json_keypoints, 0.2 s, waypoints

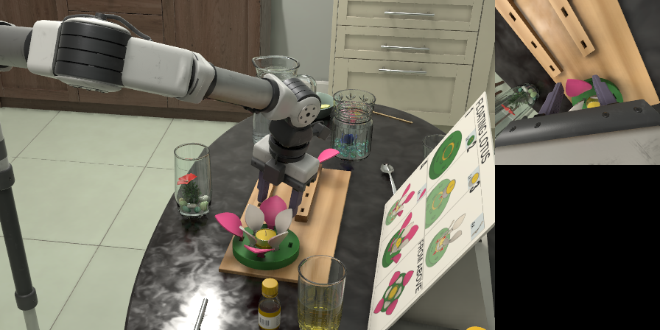R 725 252 65, -18 11 -98, 97 -12 -19, 55. Camera 1177 -743 742, -40 78 -48, 89 46 0
{"arm": {"points": [746.9, 239.0, 182.1, 688.8, 257.1, 72.1, 762.0, 247.7, 57.6]}}

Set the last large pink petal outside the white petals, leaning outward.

{"arm": {"points": [746.4, 243.6, 207.3, 687.9, 257.0, 96.8, 761.7, 254.2, 82.9]}}
